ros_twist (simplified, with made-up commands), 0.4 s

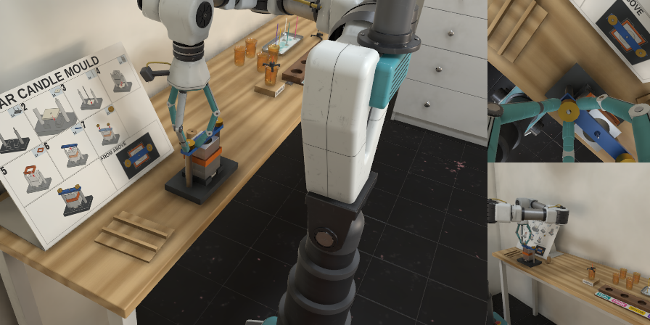R 358 -29 136, 0 1 -100, 26 -97 -1, 21, tips 0 -17 198, 15 8 198, -14 8 199. Base. Camera -131 678 718, 36 -72 -59, -87 -49 6

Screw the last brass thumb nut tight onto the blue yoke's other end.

twist: {linear: {x: -0.002, y: 0.001, z: 0.000}, angular: {x: -0.02, y: 0.02, z: -2.03}}
gripper: {position: 0.007}
thumb: {thumb_x: 0.000, thumb_y: 0.000, thumb_z: 0.000}
index: {index_x: 0.000, index_y: 0.000, index_z: 0.000}
middle: {middle_x: 0.000, middle_y: 0.000, middle_z: 0.000}
cmd_vel: {linear: {x: 0.000, y: 0.000}, angular: {z: 0.000}}
